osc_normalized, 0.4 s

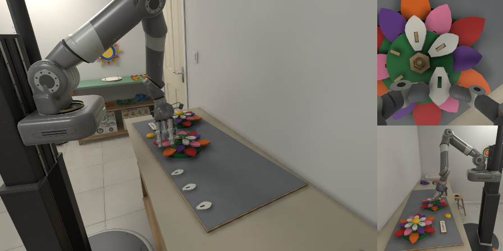R 442 208 90, 24 -15 -96, -37 -93 5, 26, tips 0 -27 158, 30 110 168, 0 23 160, -30 111 167. Base. Camera 362 -762 563, 15 91 -39, 98 -18 -3

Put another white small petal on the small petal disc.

[-0.023, 0.164, -0.034, 0.004, -0.005, 0.217, 0.85, 0.000, 0.000, 0.000, 0.000, 0.000, 0.000, 0.000, 0.000, 0.000, 0.000, 0.000, 0.000, 0.000, 0.000, 0.000]
